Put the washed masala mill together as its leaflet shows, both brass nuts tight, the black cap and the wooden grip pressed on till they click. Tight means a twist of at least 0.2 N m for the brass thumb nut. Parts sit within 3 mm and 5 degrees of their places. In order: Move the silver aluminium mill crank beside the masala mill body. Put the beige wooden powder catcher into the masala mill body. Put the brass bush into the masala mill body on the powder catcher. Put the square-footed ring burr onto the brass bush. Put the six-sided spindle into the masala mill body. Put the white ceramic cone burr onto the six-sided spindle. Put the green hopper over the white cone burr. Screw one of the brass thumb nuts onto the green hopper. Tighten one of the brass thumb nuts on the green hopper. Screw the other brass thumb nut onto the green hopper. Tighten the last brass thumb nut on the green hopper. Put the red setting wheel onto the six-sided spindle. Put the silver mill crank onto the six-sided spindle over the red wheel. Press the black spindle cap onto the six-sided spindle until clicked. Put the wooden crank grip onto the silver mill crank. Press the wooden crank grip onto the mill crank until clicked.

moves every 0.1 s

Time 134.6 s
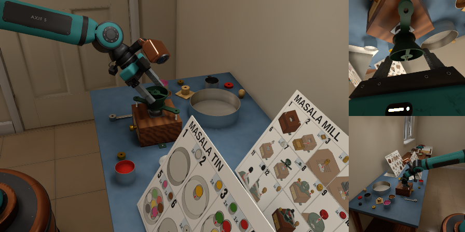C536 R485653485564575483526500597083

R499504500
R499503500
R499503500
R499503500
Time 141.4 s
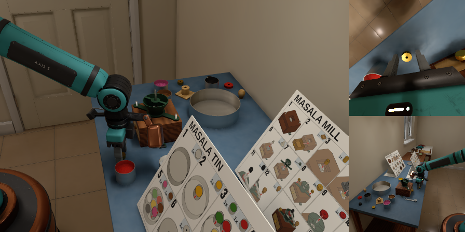C536 R457689451500600500510500599045

hold
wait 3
R499499500500500500460
R499499500500500500460
R499499500500500499460
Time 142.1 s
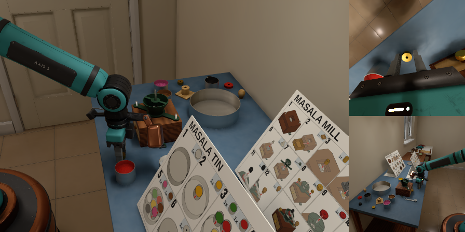C536 R457689451500600500510500599024

R499499501500500499476
hold
hold
hold
hold
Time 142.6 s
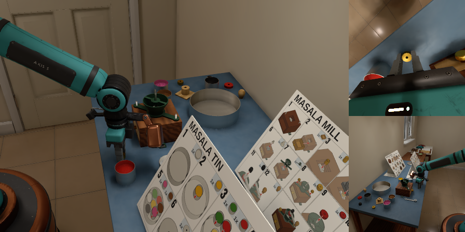C536 R457689451500600500510500599023

R500487500
R500475501500499500500
R500466503500494498500
R500467505500488496500
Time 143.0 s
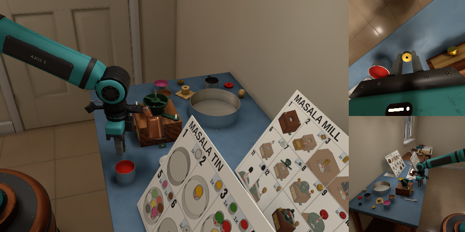C536 R457682452501600500506500600023

R501471508500482494500
R501476510500479493500
R501479512501477492500
R502481513502476492500
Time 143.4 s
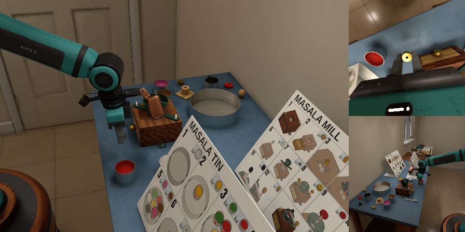C536 R458673455510600502480500598023

R502482514502475492500
R502484514503474493500
R501486515503474494500
R502487515503474495500
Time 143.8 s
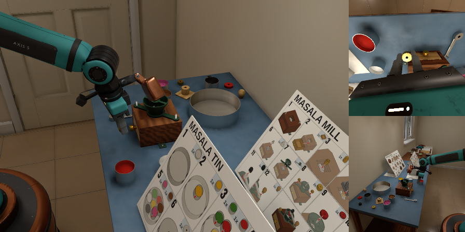C536 R459668460516598509451500587023

R502487516503475495500
R501488516504474496500
R501489516504474497500
R500490515503474497500
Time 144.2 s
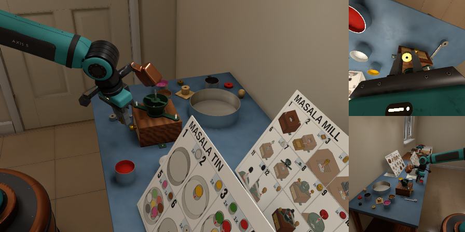C536 R460664466516597518426500567023

R500490515503474498500
R500489515503474498500
R500490515502474499500
R500491515501474500500
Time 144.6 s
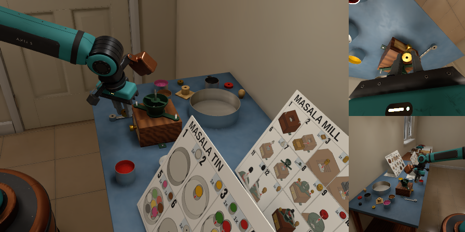C536 R460661471511596525408501540023

R500491515501474500500
R500491514500474500500
R499491513500474500500
R499491512499474500500
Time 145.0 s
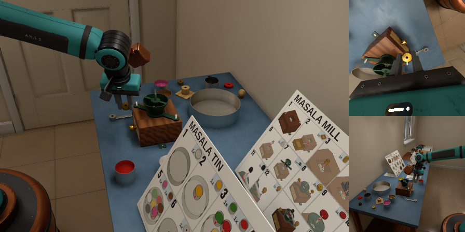C536 R460659476503596527400501508023

R499492512498474501500
R500493512498474501500
R500492512497474500500
R500492511497474499500
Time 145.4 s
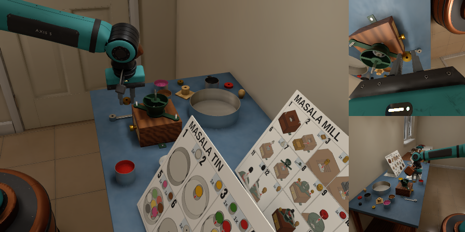C536 R460656480494597524403500476023

R500493511497474499500
R501494510497474499500
R502494510496474498500
R502493510496474498500
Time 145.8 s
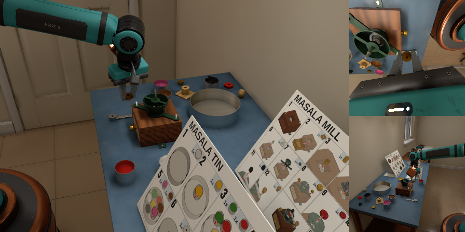C536 R461654484490598517416500446023

R502495510496474497500
R502496510497474497500
R503496510497474497500
R503496510497474496500
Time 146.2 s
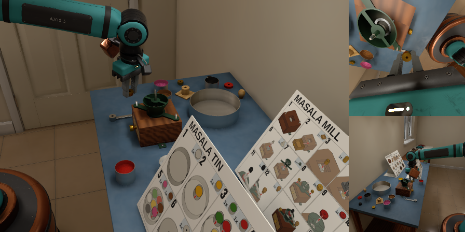C536 R462653487489599509438500422023

R504497509497475496500
R504498509497475495500
R504499510497475495500
R504499510498474495500
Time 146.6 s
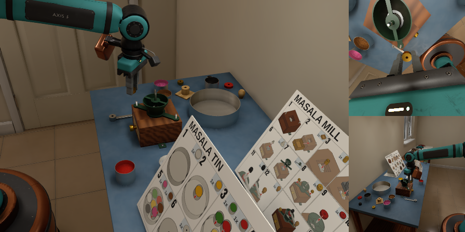C536 R464653491493600503465500406023

R504501510499475494500
R504503509499476494500
R504507509499479495500
R503511508499482496500
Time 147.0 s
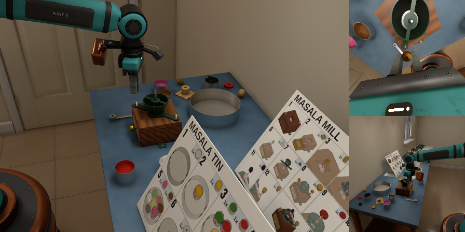C536 R466655494499600500493500400023

R502517505500488497500
R500520502
R499515500500498499500
R499507500
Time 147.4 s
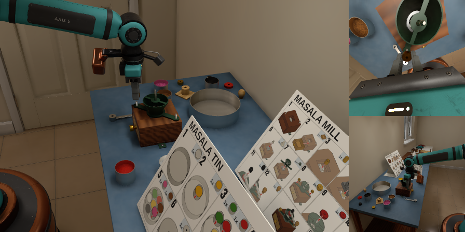C536 R466661495501600500501500400023

hold
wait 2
R499499500
R499500500
R499502499
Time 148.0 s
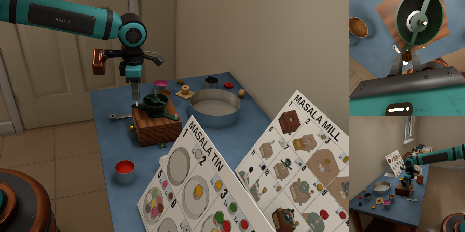C536 R466662495501600500501500400023

R499503499500499500500
R499504500
R499504500
R499504500
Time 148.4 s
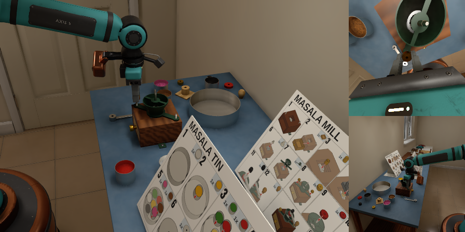C536 R466664495501600500502500400023

R499503500
R499502500
R499503500
R499503500
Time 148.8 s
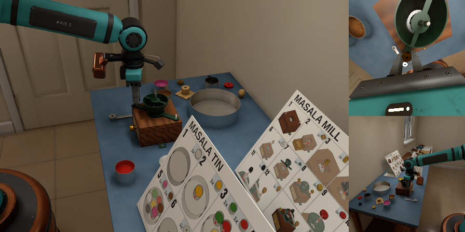C536 R466665495501600500502500400023

R499504500
R499503500
R499503500
R499503500
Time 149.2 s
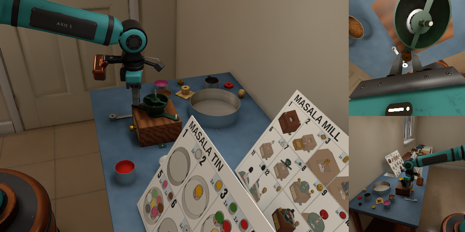C536 R466667495501600500502500400023

R499503500
R499502500
R499499500
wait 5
R499499500500504500500
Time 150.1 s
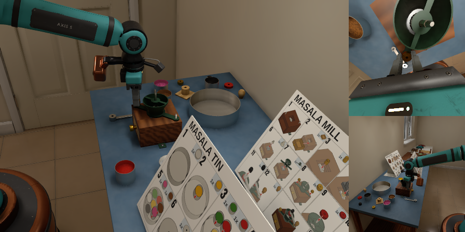C536 R466667495501600500502500400023

R499499500500523500500
R499499500501546500500
R499499500501562500500
R499499500501567500500
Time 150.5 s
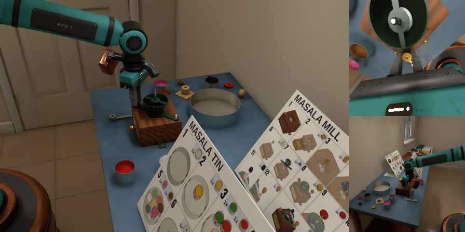C536 R466667495501600500450500414023

R499499500501567500500
R499499500501568500500
R499499501501568499500
R499499501501568499500
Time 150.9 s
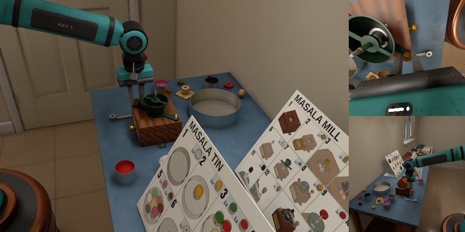C536 R466667495500600500402500479023

R499499501501567499500
R499499501501567499500
R500499500501567499500
R500499500501568499500
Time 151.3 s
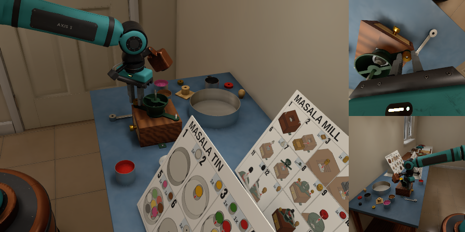C536 R466667495500600500419500558023

R500499500500568499500
R500499500500568500500
R500499500500567500500
R500499500500567500500
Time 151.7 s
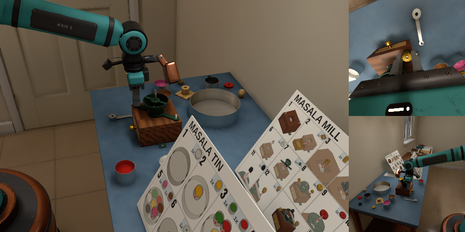C536 R466667495500600500489500599023

R500499500500568499500
R500499500500568500500
R500499500501568500500
R500499500501567500500
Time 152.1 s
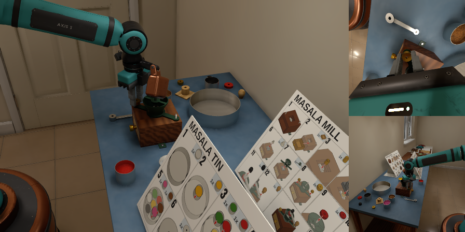C536 R466667495500600500566499575023

R500499500500568500500
R500499500500568500500
R500499500500568500500
R500499500500567500500
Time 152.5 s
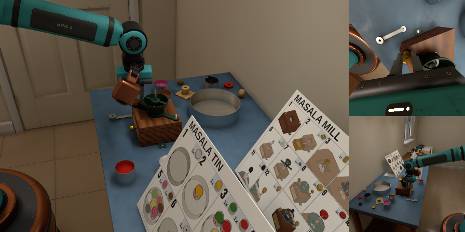C536 R466667495501600500600499501023

R499499500501567500500
R499499500501568500500
R499499500501568500500
R499499500501564500500
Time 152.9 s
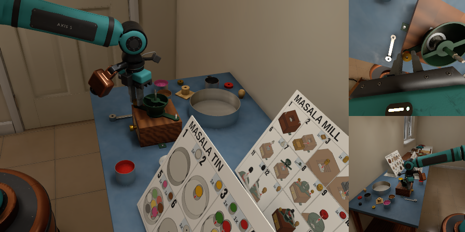C536 R466668495501600500568499427023

R499499500501544500500
R499499500501522500500
hold
R499499500500501500500
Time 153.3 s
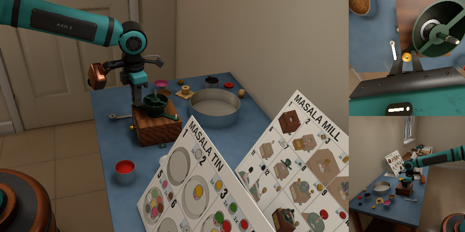C536 R466668495501600500544500410023

hold
hold
R499499500500478500510
R499499500500457500508
R499499500500440500500
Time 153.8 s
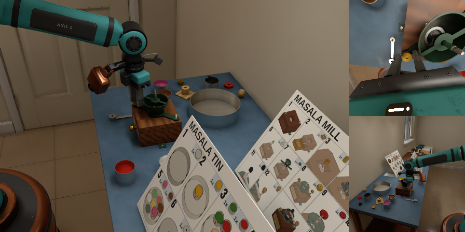C536 R466668495501600500570500428031

R499499500499437500500
R499499500499436500500
R499499500499437500500
R499499500500437500500
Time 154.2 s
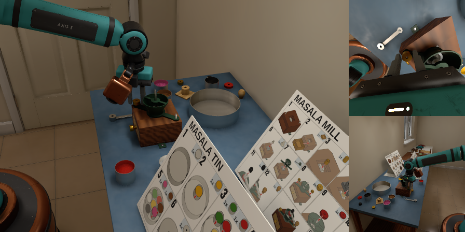C536 R466668495500600500600500498031

R499499500500437499500
R499499500500437499500
R499498500499437499500
R499498500499437499500
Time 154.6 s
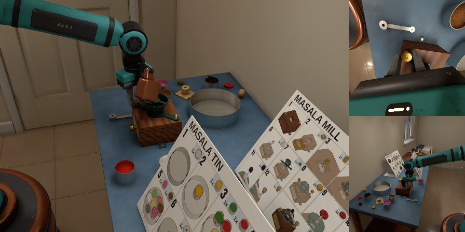C536 R466668495500600500572500569031

R499499500500436499500
R499499500500436500500
R499499500500437500500
R499498500499437500500
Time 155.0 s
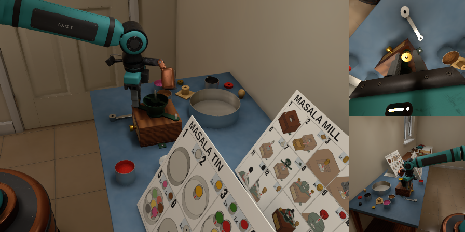C536 R466668495500600500503500600031

R499499499500437499500
R499499499500437499500
R499499500500437500500
R499498500500437500500
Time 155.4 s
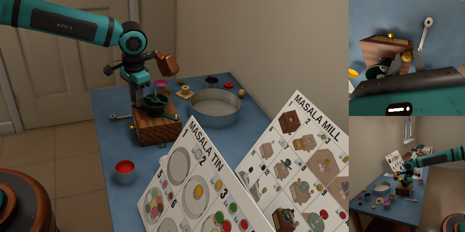C536 R466668495501600500432501573031

R499499500500437500500
R499499500500437500500
R499499500500437500500
R500499500500436500500
